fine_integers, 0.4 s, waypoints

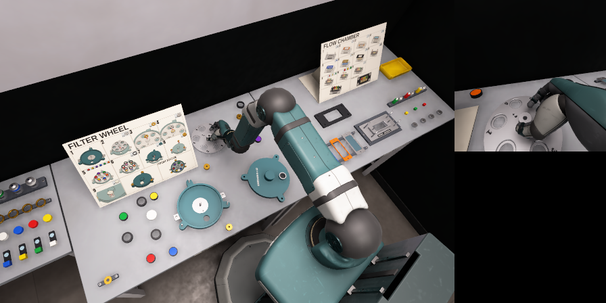R 660 -108 892, 46 37 -81, 62 -78 0, 23, tips 15 20 124, 15 74 125, 6 43 74. Base. Camera 178 338 1943, 31 -37 -88, -65 -75 9
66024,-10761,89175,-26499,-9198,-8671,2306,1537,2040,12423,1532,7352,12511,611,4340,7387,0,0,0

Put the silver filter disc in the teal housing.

65979,-10787,87177,-26525,-9182,-8672,1748,1539,2612,12398,1534,6835,12493,614,4336,7395,-1,0,2
